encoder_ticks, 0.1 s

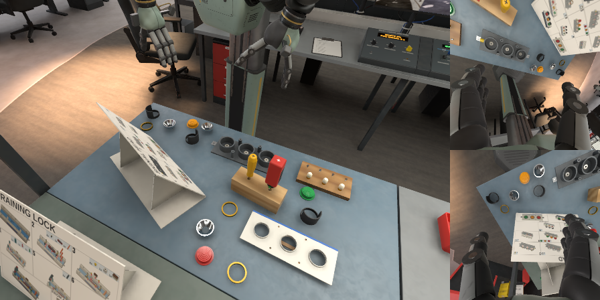R joints 127 1 -109 91 -71 36 90, 482 59 395, 0 0 -100, 0 100 0, 126, tips 0 -75 145, 23 74 147, 0 74 147, -23 74 147. L joints 34 116 -19 127 -73 39 -110, 349 415 414, 13 -30 -95, 56 -77 32, 126, tips 0 76 145, 23 -74 147, 0 -74 147, -23 -74 147. Torso joints 833. Base. Camera 909 765 759, -51 -45 -73, -68 74 2
3489,2055,810,3083,1241,2462,3076,126,0,-75,145,23,74,147,0,74,147,-23,74,147,2438,3368,1831,3488,1217,2493,793,126,0,76,145,23,-74,147,0,-74,147,-23,-74,147,833,0,0,2048

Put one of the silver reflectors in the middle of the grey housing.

3490,2055,810,3082,1240,2463,3076,126,0,-75,145,23,74,147,0,74,147,-23,74,147,2531,3308,1733,3483,1212,2477,867,126,0,76,145,23,-74,147,0,-74,147,-23,-74,147,832,0,0,2048
